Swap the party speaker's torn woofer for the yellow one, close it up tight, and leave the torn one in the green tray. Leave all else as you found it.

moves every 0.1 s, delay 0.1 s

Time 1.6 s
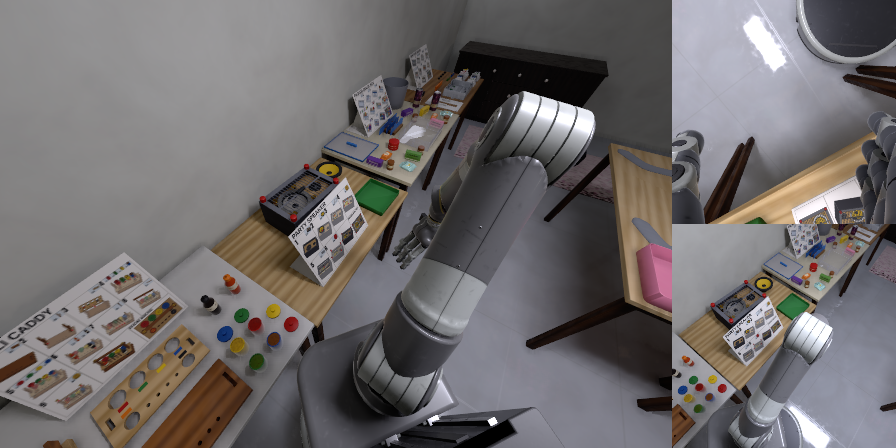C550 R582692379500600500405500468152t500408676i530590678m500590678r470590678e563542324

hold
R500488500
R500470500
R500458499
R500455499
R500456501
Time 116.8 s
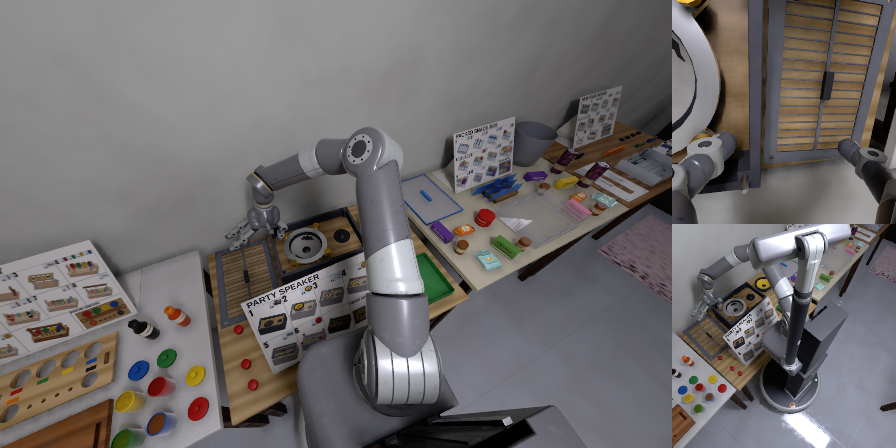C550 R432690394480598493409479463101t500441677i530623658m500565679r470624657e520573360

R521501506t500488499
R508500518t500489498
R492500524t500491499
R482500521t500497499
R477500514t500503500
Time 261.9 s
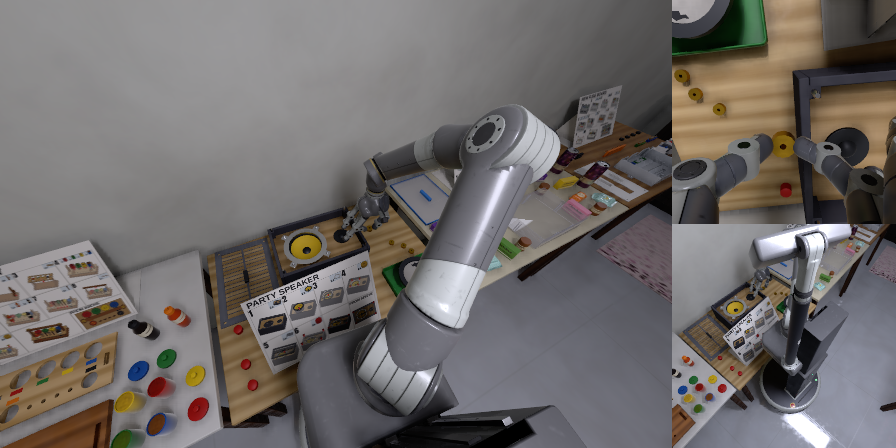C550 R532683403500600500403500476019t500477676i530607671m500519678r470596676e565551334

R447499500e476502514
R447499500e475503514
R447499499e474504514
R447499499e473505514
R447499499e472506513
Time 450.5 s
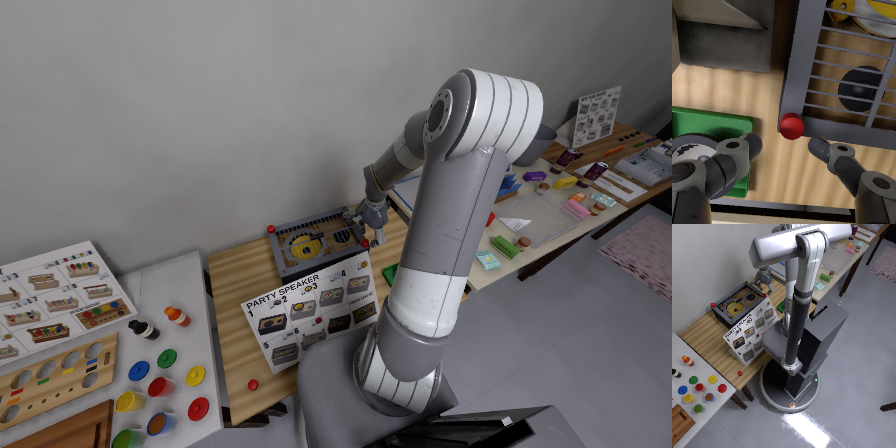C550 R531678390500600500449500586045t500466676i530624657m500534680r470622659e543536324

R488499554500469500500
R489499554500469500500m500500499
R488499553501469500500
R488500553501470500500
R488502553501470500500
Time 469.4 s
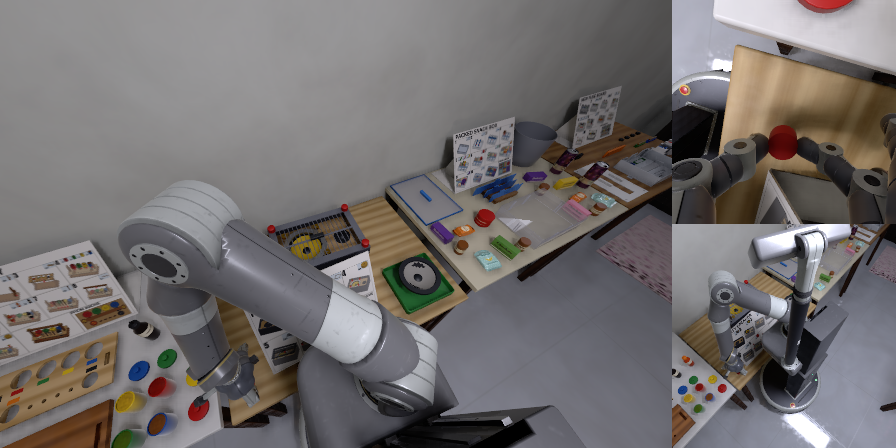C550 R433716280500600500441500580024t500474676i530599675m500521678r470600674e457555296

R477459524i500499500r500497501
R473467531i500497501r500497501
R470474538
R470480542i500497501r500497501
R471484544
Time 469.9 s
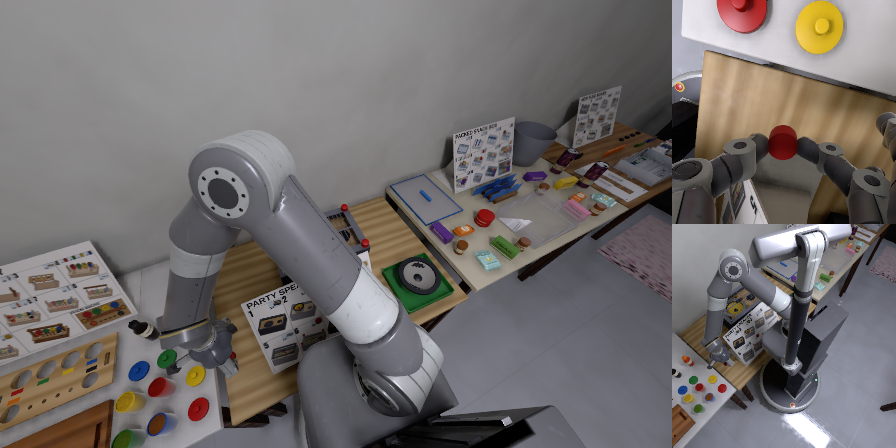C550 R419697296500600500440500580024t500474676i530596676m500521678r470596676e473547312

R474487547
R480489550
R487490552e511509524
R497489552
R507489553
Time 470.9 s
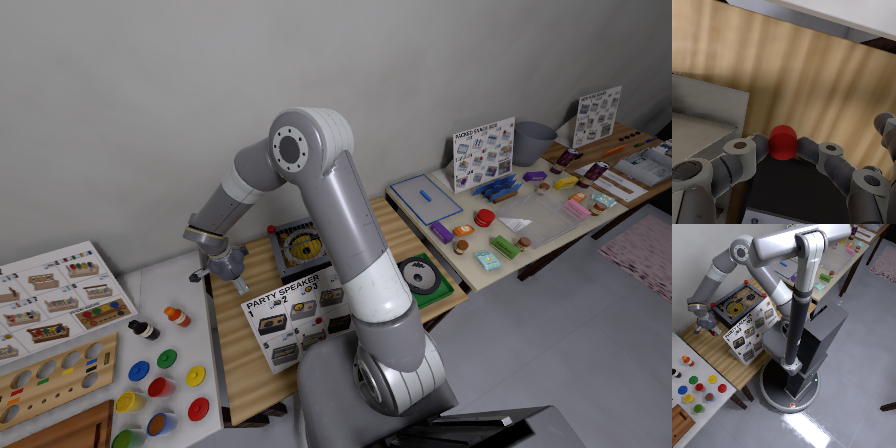C550 R423685348500600500440500580024t500474676i530595676m500521678r470594676e492549332

R548489525e536486500
R549489522e536486498
R549490519e533486494
R543495514e526490494
R534504510
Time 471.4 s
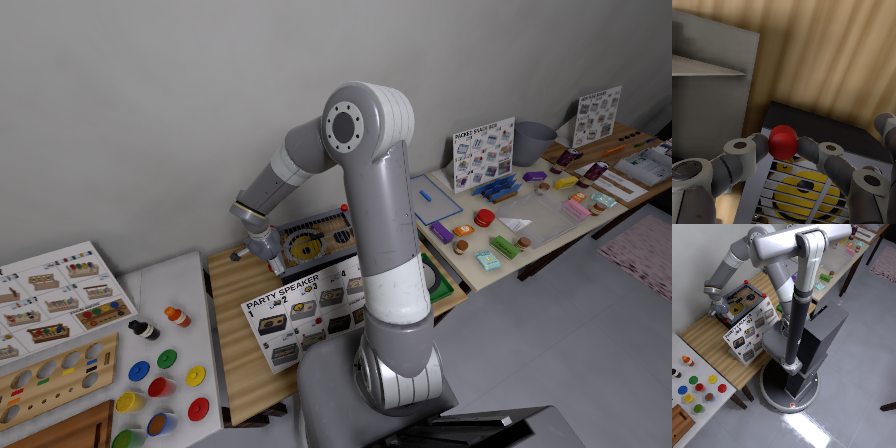C550 R449679360499600500440500580024t500474676i530595676m500521678r470594676e511541331

R522507506
hold
hold
R500500500
hold
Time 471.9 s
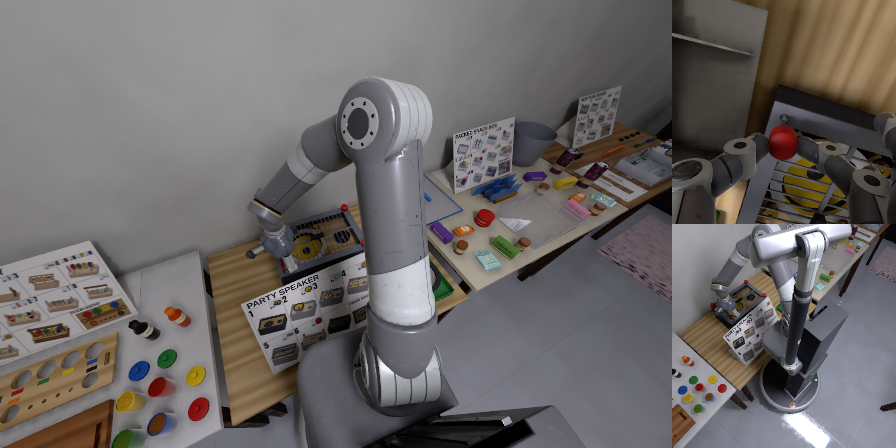C550 R457681362500600500440500580024t500474676i530595676m500521678r470594676e517540330

hold
R497502498499500499500
R495505497
R494507497
R494507497
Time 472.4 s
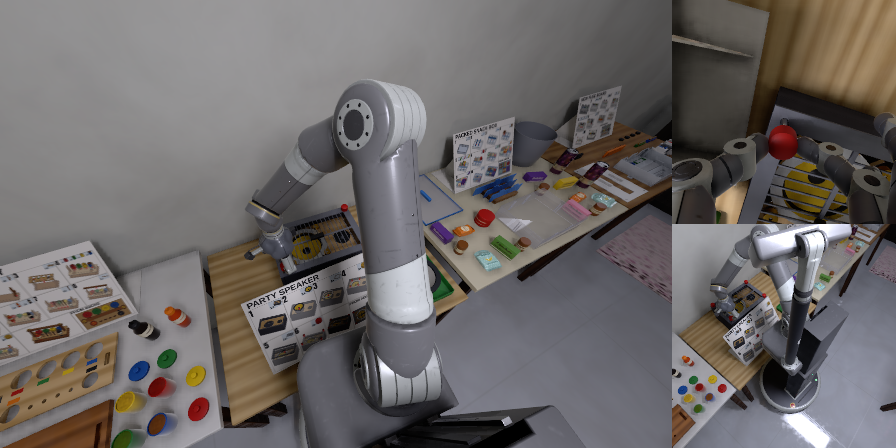C550 R456683361501600499440502580024t500474676i530595676m500521678r470594676e516541331

R497506497
R499506499
R500507500
R500507500
R500505500
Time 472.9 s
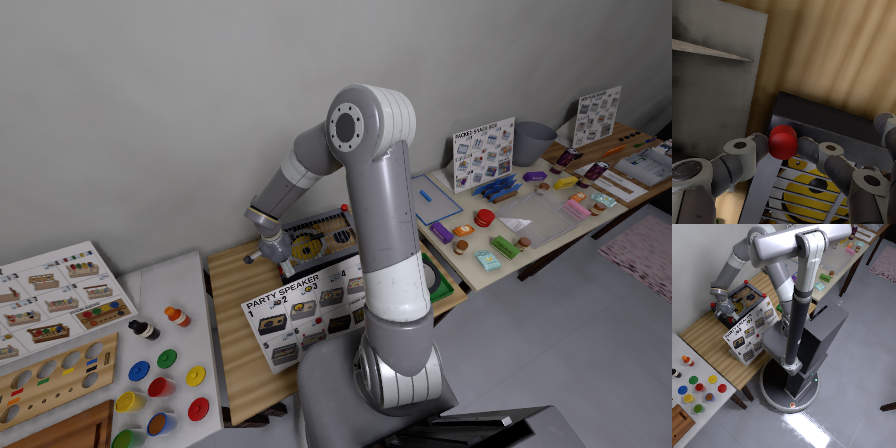C550 R454686360501600499441501580024t500474676i530595676m500521678r470594676e513543333

R500504500
hold
hold
hold
Rt500505498m500493498
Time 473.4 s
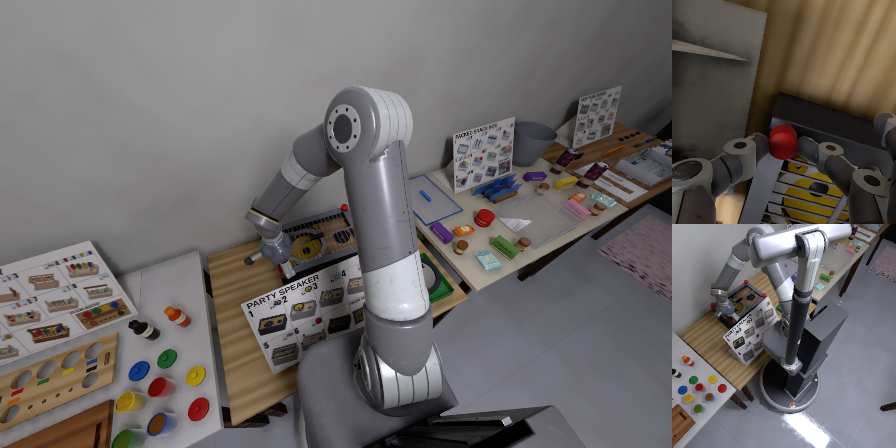C550 R454688360501600499441501580024t500474676i530595676m500521678r470594676e512544334

R500500500499500500500t500499500m500499500
Rt500498500m500501500
Rt500497500m500502500
Rt500497500m500504500
Rt500494500i500509496m500508500r500509496
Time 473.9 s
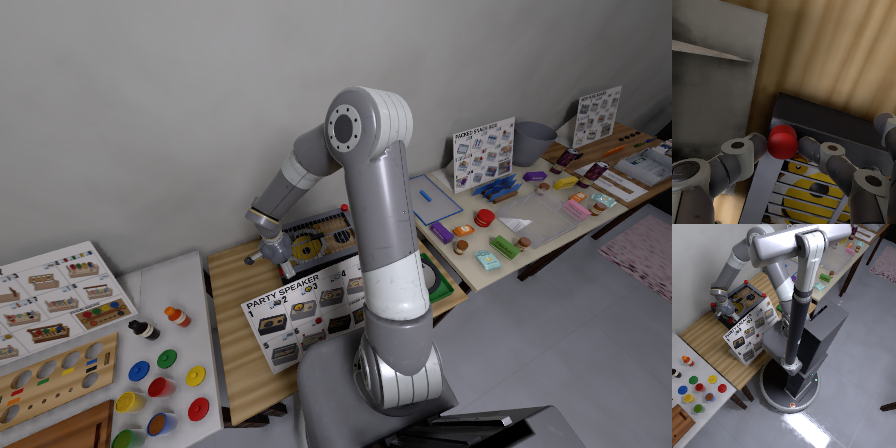C550 R454688360501600498441502580029t500471676i530595676m500524678r470594676e512544335

Rt500496500i500519490r500517491
Ri500520488r500517491
Ri500516489r500516489
Ri500512491r500514489
Ri500509493r500511491
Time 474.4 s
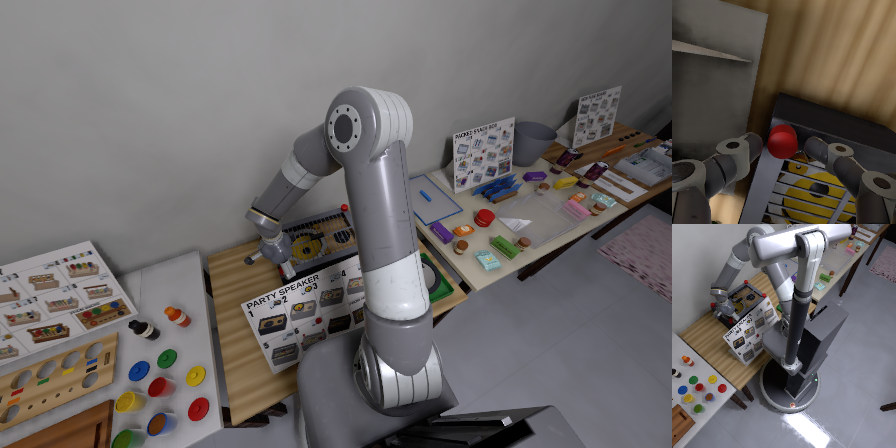C550 R454688360501600498441502580041t500467676i530617663m500531678r470615665e512544335

hold
Ri500502498
Rr500502499
R500497500
R500492500i500503497
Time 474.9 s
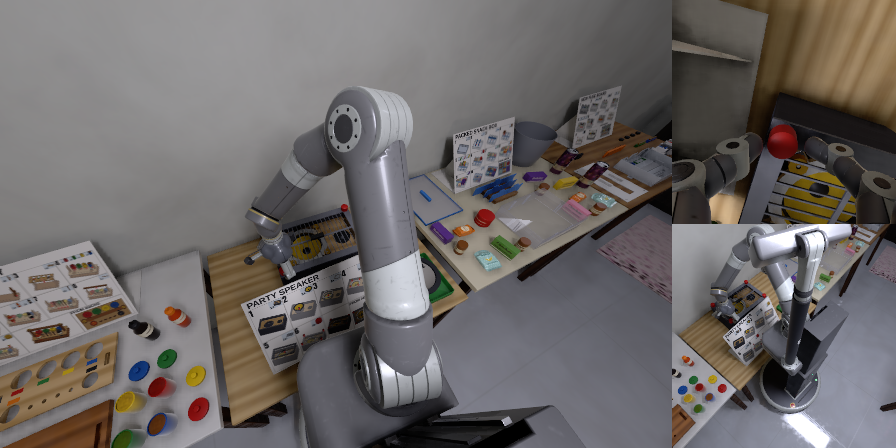C550 R454688360501600498441502580041t500467676i530622659m500531678r470625657e513544335

R499488501501500500500
R497487504502500501500r500502498
R493489508
R489494514
R489499514
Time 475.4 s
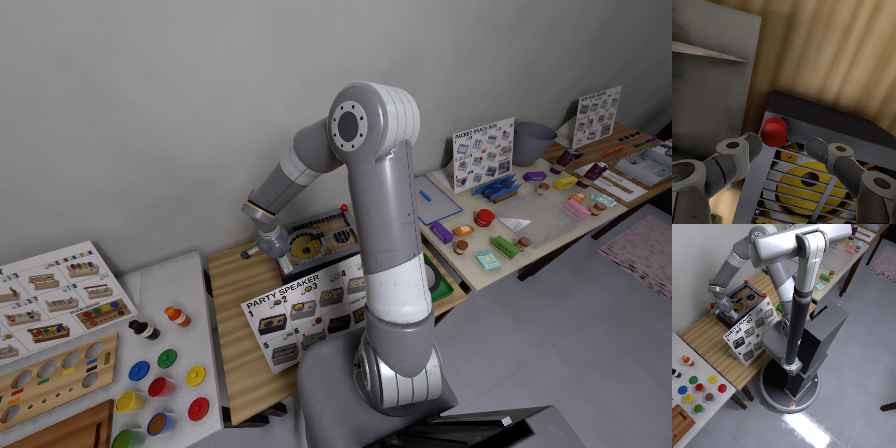C550 R452682363500600500440500580041t500467676i530622659m500531678r470623659e513541332

R493504510
R497506505
R499507501
R499507500
R500510500
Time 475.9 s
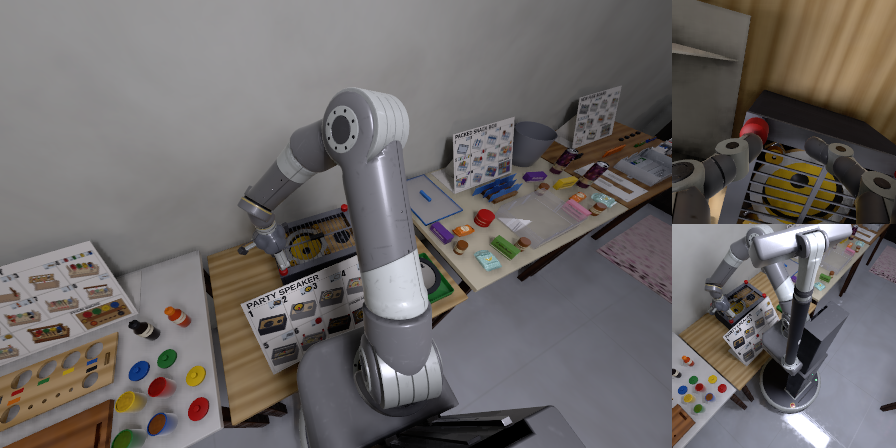C550 R449683367500600499440501580041t500466675i530622659m500531678r470623659e511545336

R500511501
hold
R500510501t500499502
hold
R500510500
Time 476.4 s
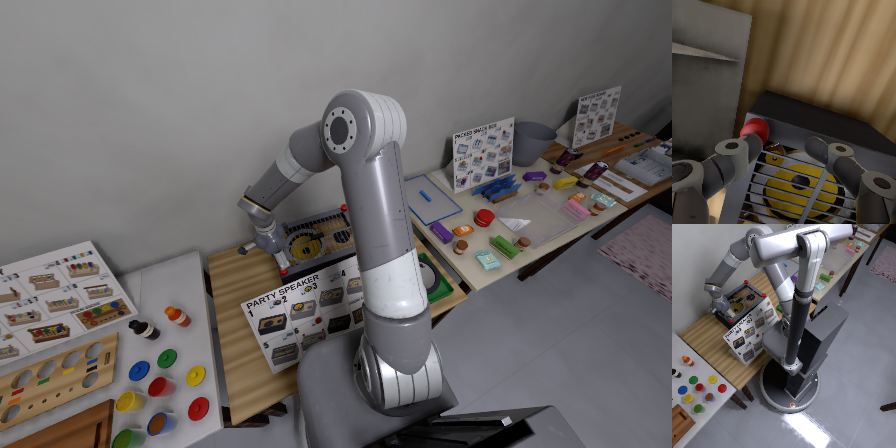C550 R449684367501600498440502580041t500467675i530622659m500531678r470623659e511546337

hold
Rt500499503
R500506500t500489503m500509500
R500499500t500477502m500518500
R500490500t500466500m500523500
R502480498t500468498e510489489
R503473497t500489498
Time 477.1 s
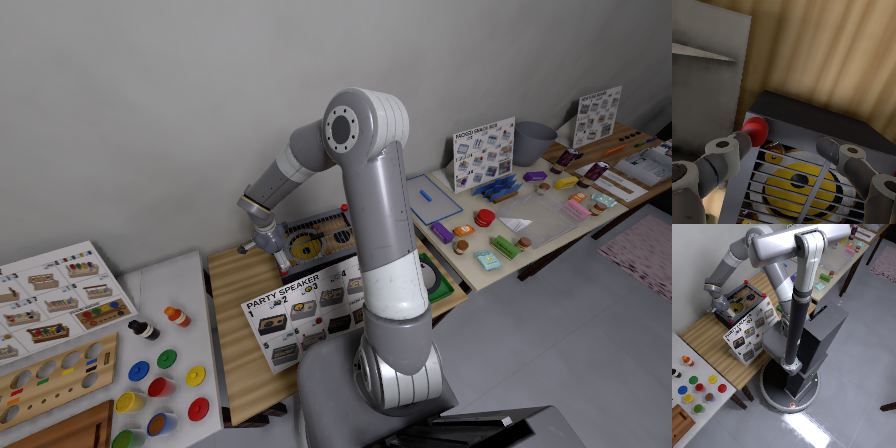C550 R449682366501600499440502580074t500449677i530622659m500547679r470623659e512544334

R504471496t500502499
R506470492t500507500
R510470489
R512471487t500503500
R513473485
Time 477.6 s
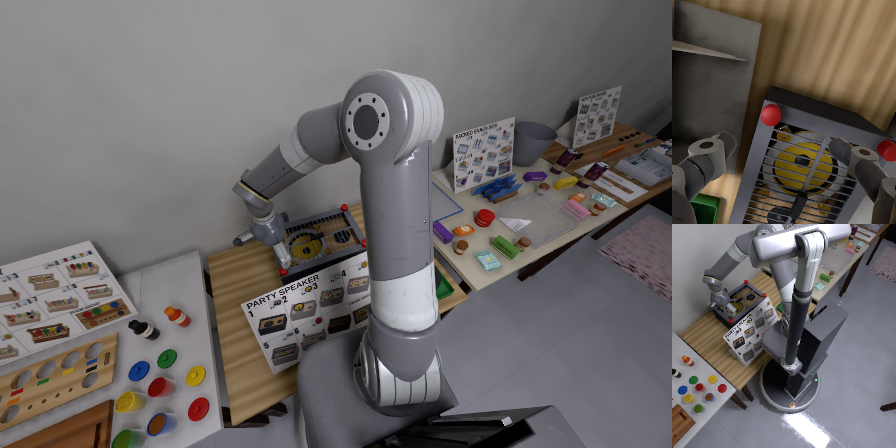C550 R452666363500600500440500580092t500441676i530622659m500556678r470623659e519535323

R513476485
R511479487
R508485491
R504494496
hold
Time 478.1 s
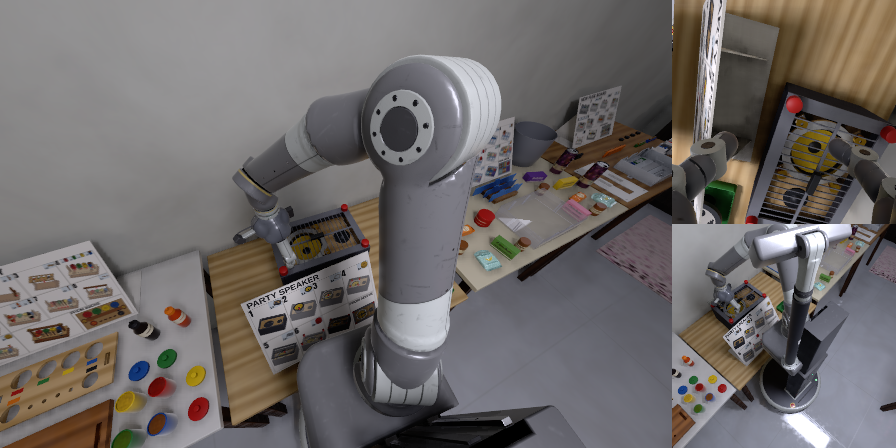C550 R458654356500600500440499580091t500442676i530622659m500556678r470623659e523527307

hold
hold
hold
hold
hold
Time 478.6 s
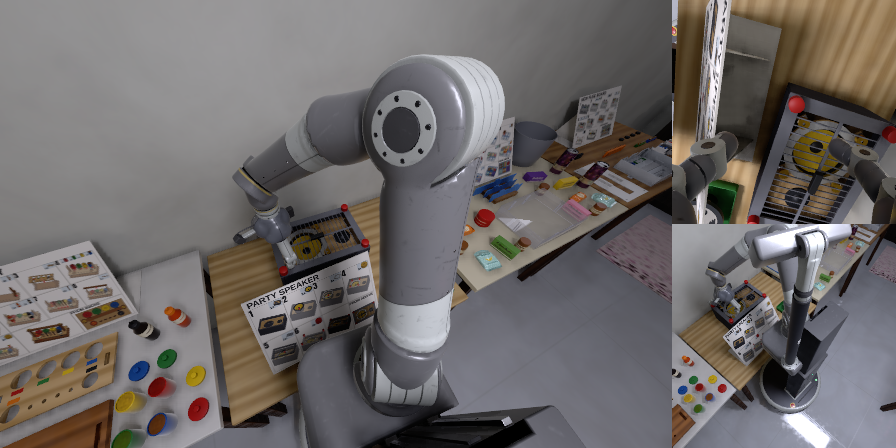C550 R459653356500600500440500580091t500442676i530622659m500556678r470623659e523527307

hold
hold
hold
hold
hold
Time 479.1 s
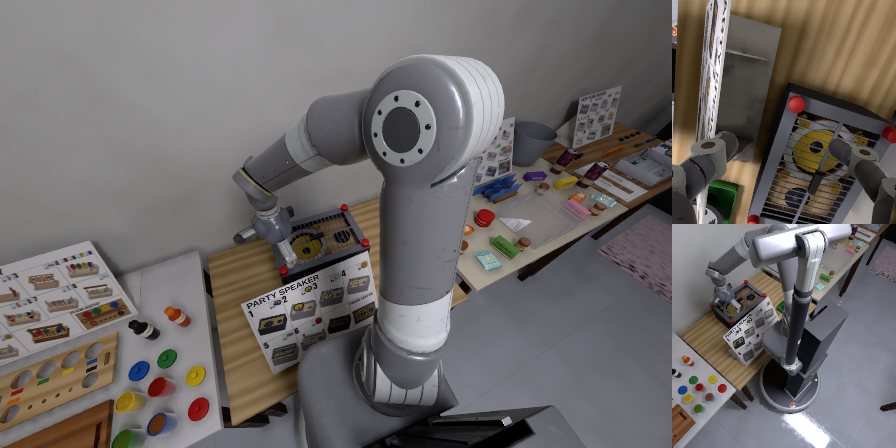C550 R459653356500600500440500580091t500442676i530622659m500556678r470623659e523527307

done
